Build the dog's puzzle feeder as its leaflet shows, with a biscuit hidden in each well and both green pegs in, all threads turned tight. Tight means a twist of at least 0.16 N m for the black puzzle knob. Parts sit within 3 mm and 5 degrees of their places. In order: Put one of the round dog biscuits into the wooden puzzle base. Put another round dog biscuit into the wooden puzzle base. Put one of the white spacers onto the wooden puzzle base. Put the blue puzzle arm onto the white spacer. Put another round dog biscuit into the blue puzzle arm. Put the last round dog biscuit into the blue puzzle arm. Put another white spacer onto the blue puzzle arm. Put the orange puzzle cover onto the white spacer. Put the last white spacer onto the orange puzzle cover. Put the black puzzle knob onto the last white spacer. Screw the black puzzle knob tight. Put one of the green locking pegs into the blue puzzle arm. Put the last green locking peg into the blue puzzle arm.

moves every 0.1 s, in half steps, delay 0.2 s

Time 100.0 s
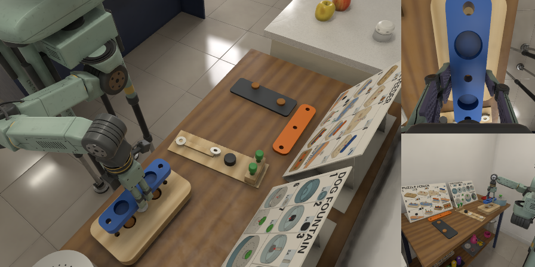C553 R441681334500600500421500561056e361646366

R500518500
R500522500
R500526500
R500536500
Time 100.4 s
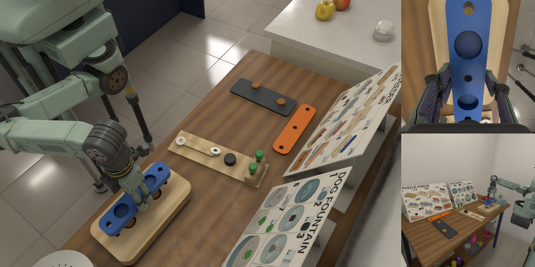C553 R441685334500600500421500561056e360647366

R500544500
R500544500
R500534502
R500520500
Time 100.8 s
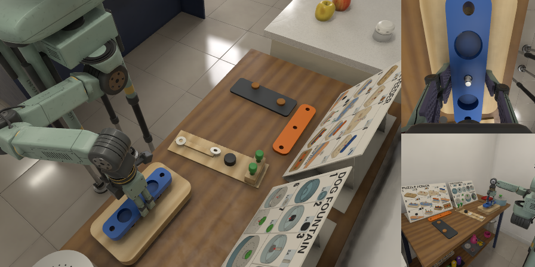C553 R441693334500600500421500561056e359651366

R500508500500500500510
R500502500500500500509
hold
hold
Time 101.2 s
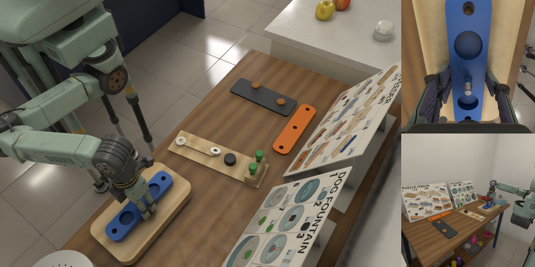C553 R441697334500600500421500561059e358653365

hold
hold
R500468500
R502436502500500500479
R512414510
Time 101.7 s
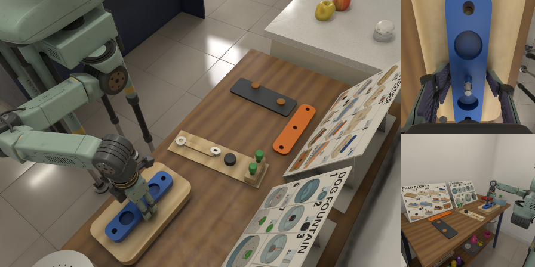C553 R441696334500600500421500561065e358654365

R526416521
R549444543
R569484562
R580504570e550476485
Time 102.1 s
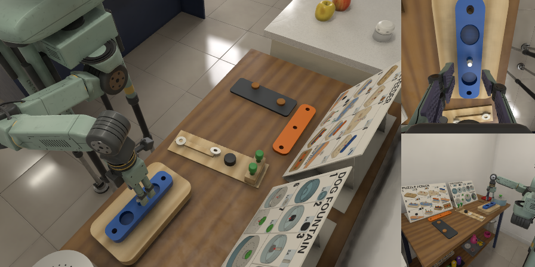C553 R445679337500600500421500561045e362645366

R582510574
R582512574
R584512574
R584512574
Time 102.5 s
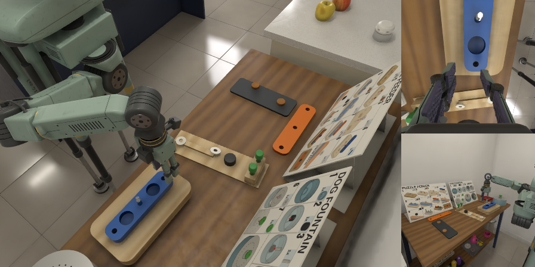C553 R461680352499600500421500561044e373640363

R582512572
R582512574500500498500
R582510572e588510486
R580510572e594516488
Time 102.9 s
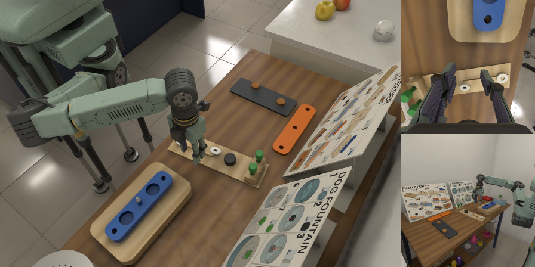C553 R479682367499600500421499561044e389636359

R582512574e596506498
R580512570
R582510572
R582510570e598510516
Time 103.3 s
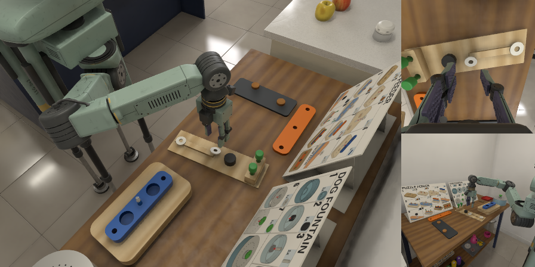C553 R497685383499600500421500561044e409637358

R582510572e602528516
R582512574
R582512574
R582512574
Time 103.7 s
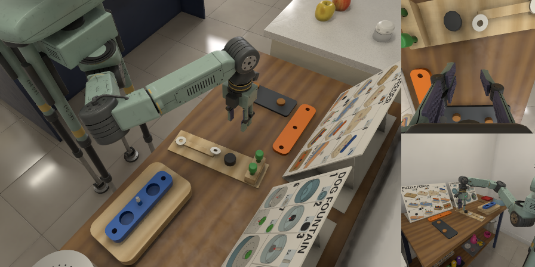C553 R515687398499600500421500561044e431639361

R582512570
R582512570
R582510574
R582510572
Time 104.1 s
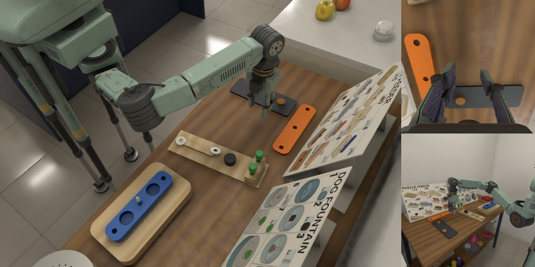C553 R532690413499600500421499561044e451640371

R580512570
R563524553
R541530535
R520522514
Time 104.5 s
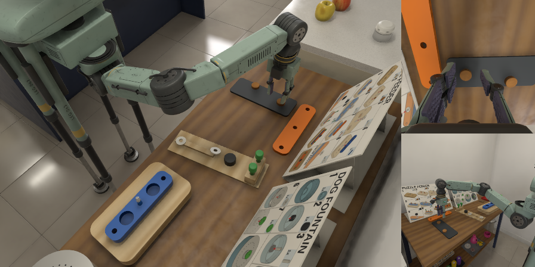C553 R549692429499600500421499561044e469642385

R506508502
hold
R500500498
R500502500
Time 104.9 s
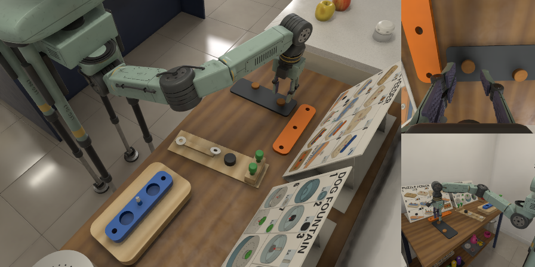C553 R553696432500600500421500561044e474645390

R500518500
R500534498
R500538498
R500528498
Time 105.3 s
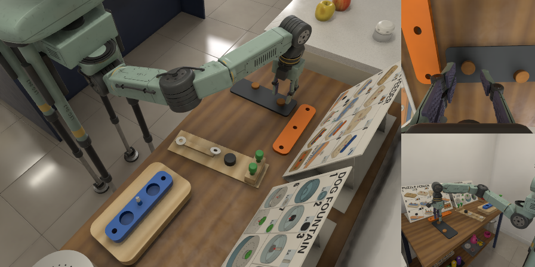C553 R553698432500600500421500561044e474646390

R500516500
hold
R500502500
R500500500500500500480
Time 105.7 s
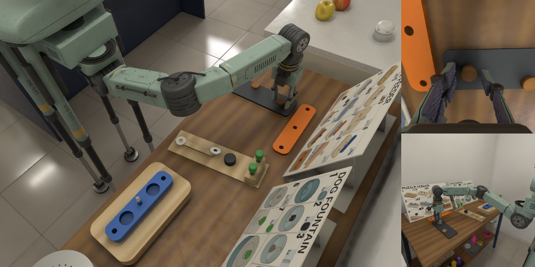C553 R553704431500600500421500561044e474648388

hold
hold
hold
hold
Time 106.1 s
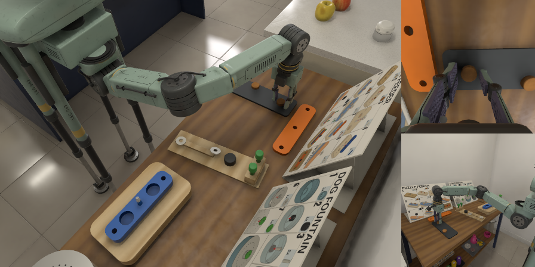C553 R553704431500600500421500561035e474649388

hold
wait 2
R498470500
R494440496
R470430477500502500500
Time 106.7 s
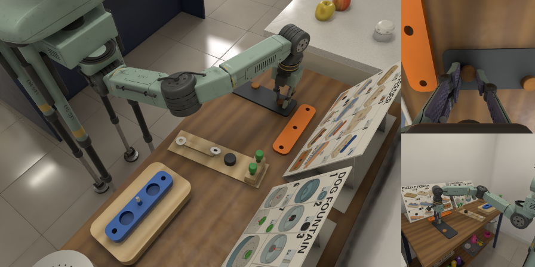C553 R553704431500600500421500561028e474649388

R447442453500504500500
R427466436500506500500
R418486428500506502500
R416498428500506502500
